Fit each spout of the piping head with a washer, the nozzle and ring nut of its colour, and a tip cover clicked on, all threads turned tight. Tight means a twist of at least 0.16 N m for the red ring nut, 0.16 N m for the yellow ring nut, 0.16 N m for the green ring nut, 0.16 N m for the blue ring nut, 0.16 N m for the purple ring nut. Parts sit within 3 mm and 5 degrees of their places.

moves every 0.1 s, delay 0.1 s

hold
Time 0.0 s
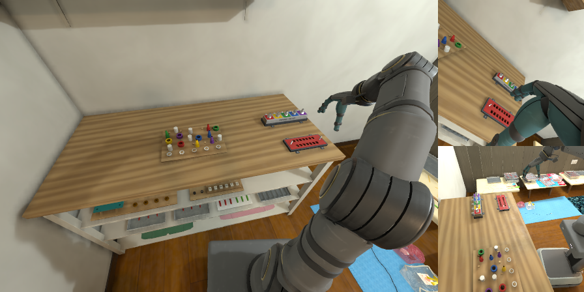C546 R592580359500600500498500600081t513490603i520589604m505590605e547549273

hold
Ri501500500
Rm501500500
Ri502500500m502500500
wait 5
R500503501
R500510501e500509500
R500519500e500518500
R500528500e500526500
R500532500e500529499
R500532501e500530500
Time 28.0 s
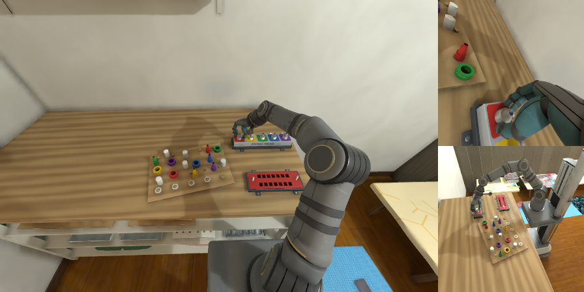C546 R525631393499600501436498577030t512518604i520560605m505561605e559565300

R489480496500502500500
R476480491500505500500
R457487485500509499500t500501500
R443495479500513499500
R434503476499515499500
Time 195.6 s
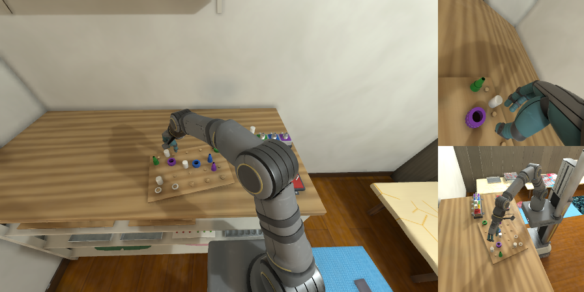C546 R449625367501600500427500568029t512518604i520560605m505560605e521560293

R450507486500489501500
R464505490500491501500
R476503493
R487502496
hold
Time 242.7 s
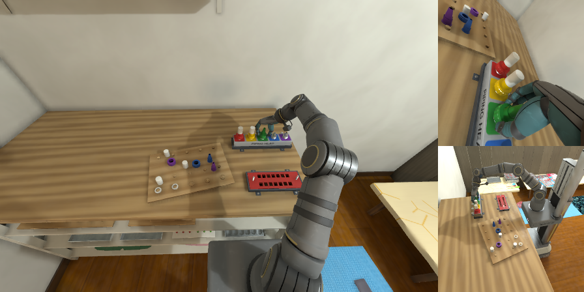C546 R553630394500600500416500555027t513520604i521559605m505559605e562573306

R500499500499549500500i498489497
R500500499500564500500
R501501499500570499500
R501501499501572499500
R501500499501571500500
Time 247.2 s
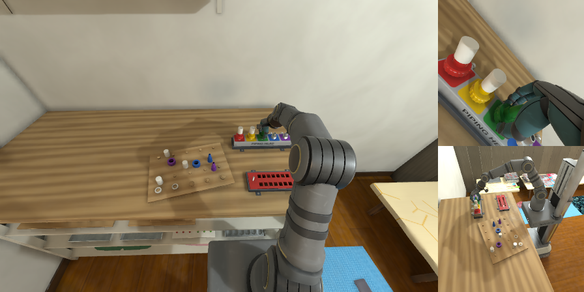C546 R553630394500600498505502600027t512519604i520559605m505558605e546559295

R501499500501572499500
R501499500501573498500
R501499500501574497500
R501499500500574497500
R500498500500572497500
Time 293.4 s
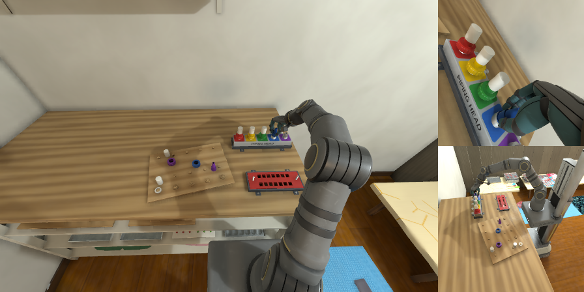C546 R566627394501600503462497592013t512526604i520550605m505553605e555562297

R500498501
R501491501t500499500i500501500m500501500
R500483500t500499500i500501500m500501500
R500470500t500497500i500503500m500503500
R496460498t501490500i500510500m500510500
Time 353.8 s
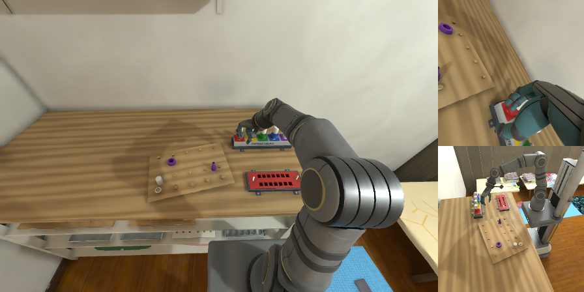C546 R524617371500600501445500583032t513517604i520562606m505562605e542550276

R431509463499489500500
R431509463499488500500
R431509463500488500500
R431509463500488501500
R431509462500488501500
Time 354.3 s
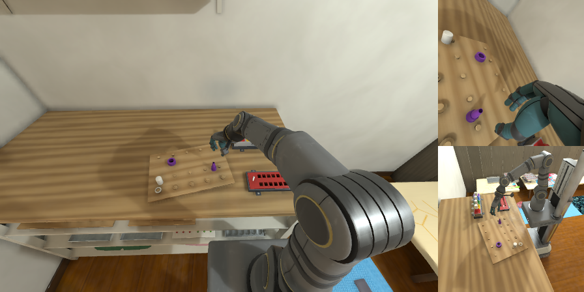C546 R498620357500600500433500574032t513517604i520562606m505562605e537548268

R431509462500489500500
R431509462500489500500
R431509462500489500500
R431508463499488501500
R432508463500488501500
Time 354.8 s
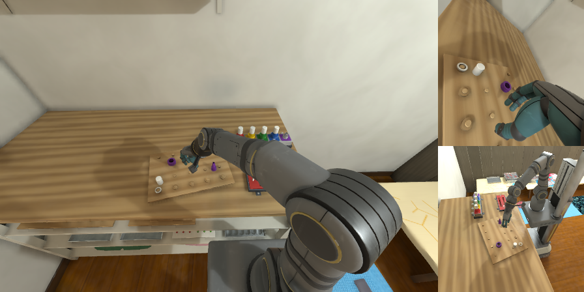C546 R471624343501600501423500563032t513517604i520562606m505562605e534548268

R434508465500488501500
R441507468500490500500
R450506473500492501500
R462504479500494501500
R473504485500495501500
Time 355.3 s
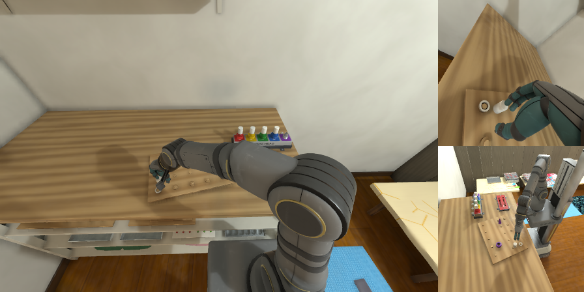C546 R448627330500600500415500552032t513517604i520562606m505562605e530550275

R484502491
hold
hold
hold
hold
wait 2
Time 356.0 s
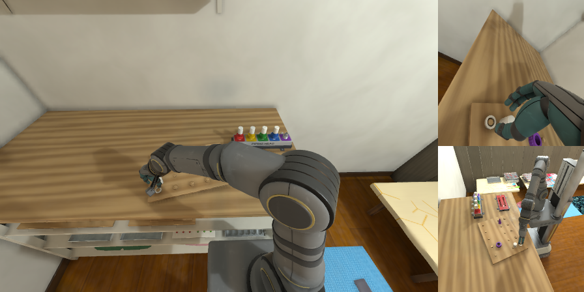C546 R442628327500600500413500549032t513517604i520562606m505562605e528551278

R501499501
R502499501
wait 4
R501508501
R501517501
R500527501
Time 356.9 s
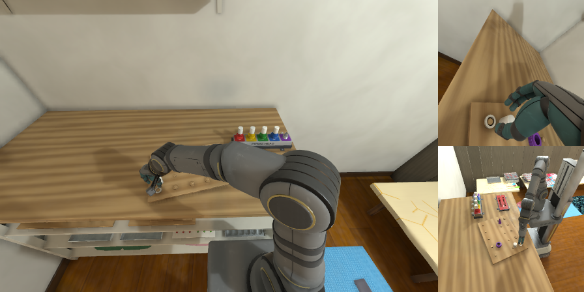C546 R442628327500600500413500549032t513517604i520562606m505562605e528551278

R500530501
R501528500
R501522500
hold
R501507500
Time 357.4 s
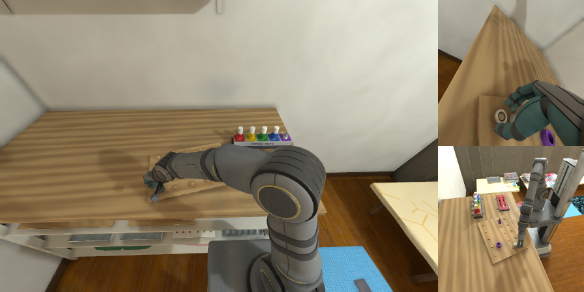C546 R442638328500600500413500549032t513517604i520562606m505562605e525553281

hold
Rt500503500i500496500m500497500
Rt500505500i500494500m500495500
Ri500494500m500495500
Rt500504500i500494500m500495500
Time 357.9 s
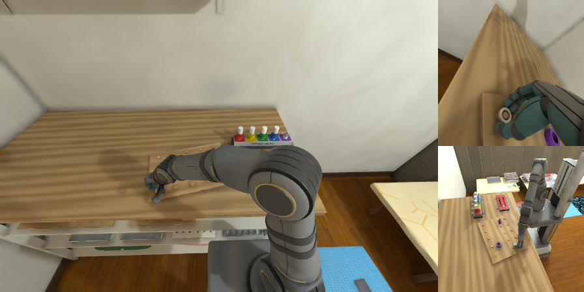C546 R442640327500600500413500549027t513519604i520559606m505560605e525553282

Rt500504500i500494500m500495500
Rt500504500i500494500m500495500
Rt500499500i500499500m500494500
Rt500503499i499497499m500499499
Rt501508498i499496498m500498498
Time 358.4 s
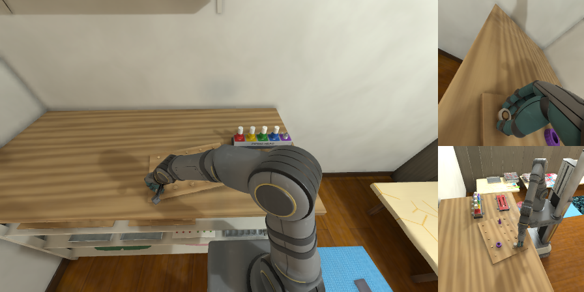C546 R442640327500600500413500549019t512522605i521553606m506553606e525553282

Rt501512497i499495498m500498498
Rt501509498i499496499
Rt501509498
Ri499495499m500496499
hold
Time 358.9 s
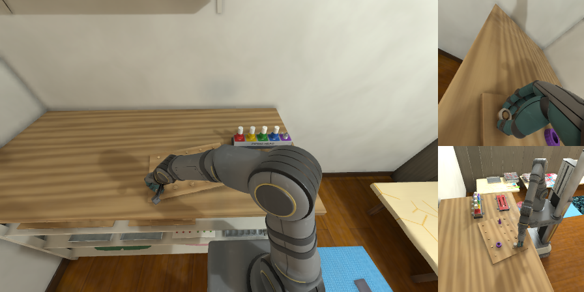C546 R442640327500600500413500549017t513523604i520553606m506554605e525553282

hold
R501491501t501509498
R502483501
R509474505500501500500i499494498
R520469509500502500500t501510497
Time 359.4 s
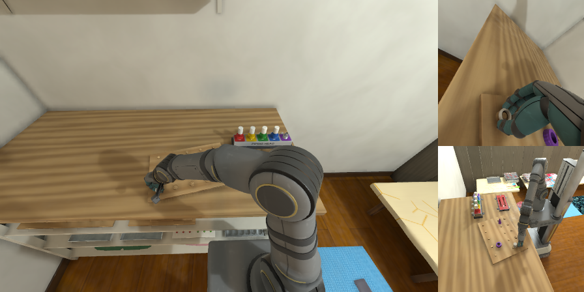C546 R442638328500600500413500549017t513523604i520553606m506553605e525553281

R536471518500505500500
R551476524499507500500
R561483530499509500500
R565487532499510500500t501511497m499495498
R567490533500510500500
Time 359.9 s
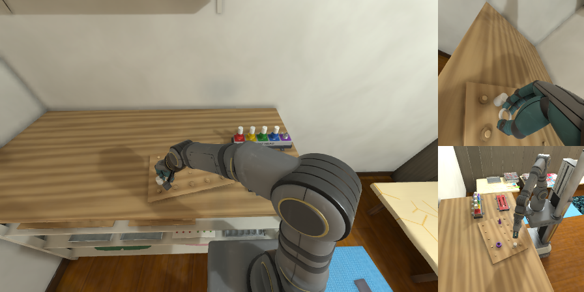C546 R455628334500600500416500555017t513523604i520552606m506553605e532550274

R568491533500510500500
R568491533500510500500i499494498
R568490533500510500500
R568490533500510500500
R568491533500510500500
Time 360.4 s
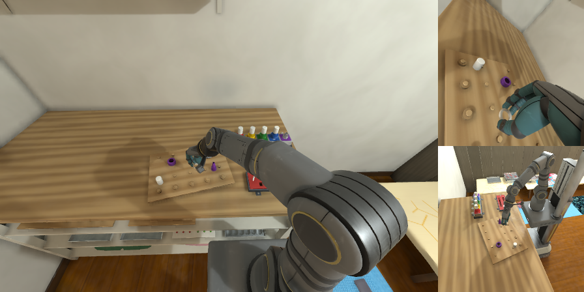C546 R481625346499600500424500565017t512523604i520552605m505553605e535548267

R568491533500510499500
R568491533500510499500
R569491533500511499500
R569491533500511500500
R569491533500511500500
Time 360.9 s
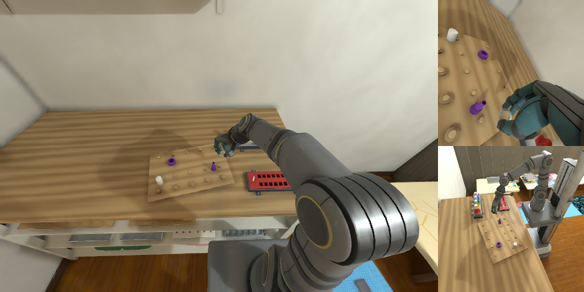C546 R506621359500600500433500575017t512523604i520552605m505553605e538548268

R568491533500510500500
R568491533500510500500
R568491533500510500500
R568491533500510500500
R568492533500510499500
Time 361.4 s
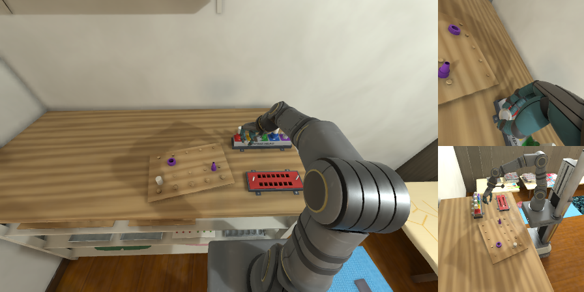C546 R532618371499600500444500583017t512523604i520552605m505553605e543550276

R568492533500511500500
R568492533500511500500
R568491533500511500500
R568492532500510499500
R566496532500510499500
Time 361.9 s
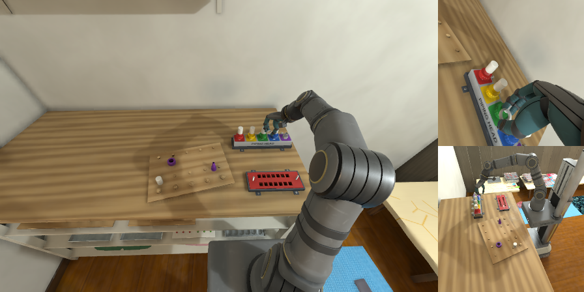C546 R558614383499600499456500590017t512523604i520552605m505553605e552555287

R562503530501510500500
R549516523501509500500
R533526516501508500500
R518529508
R508525504500504499500e507505502
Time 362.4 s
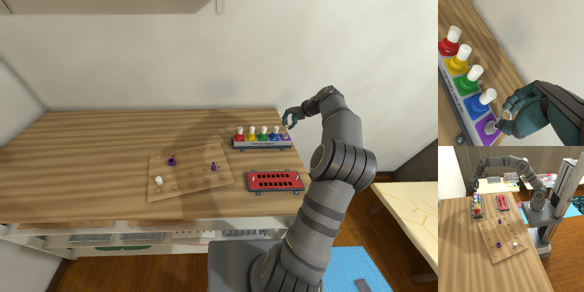C546 R579617394499600500468500595017t512523604i520552605m505553605e560565298

R503516501e505502500
hold
R500503500
hold
hold
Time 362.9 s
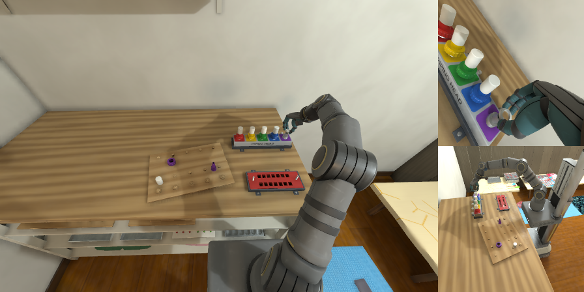C546 R582623394500600500471500596017t512523604i520552605m505553605e562567299

hold
hold
R499500500
R498500500
hold
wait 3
